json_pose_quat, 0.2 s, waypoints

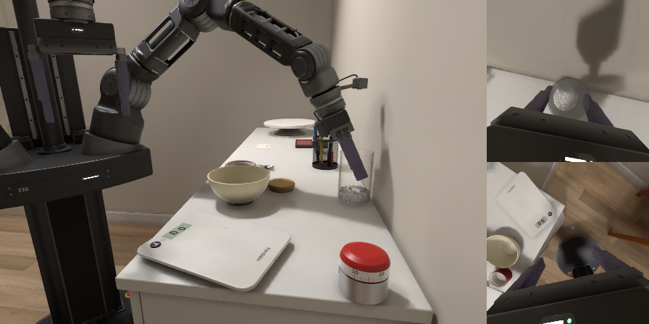R 387 59 239, 0 0 -100, 0 -100 0, 110. L 577 564 79, 30 30 -91, 71 -71 0, 71. Camera 975 -8 282, -81 53 -27, 56 83 -4
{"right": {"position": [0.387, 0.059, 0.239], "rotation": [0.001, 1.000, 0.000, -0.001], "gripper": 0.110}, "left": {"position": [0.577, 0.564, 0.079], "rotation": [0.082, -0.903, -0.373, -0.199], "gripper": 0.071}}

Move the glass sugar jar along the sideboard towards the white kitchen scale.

{"right": {"position": [0.393, 0.068, 0.238], "rotation": [-0.005, 1.000, 0.020, 0.019]}, "left": {"position": [0.578, 0.558, 0.094], "rotation": [0.083, -0.902, -0.373, -0.200], "gripper": 0.061}}
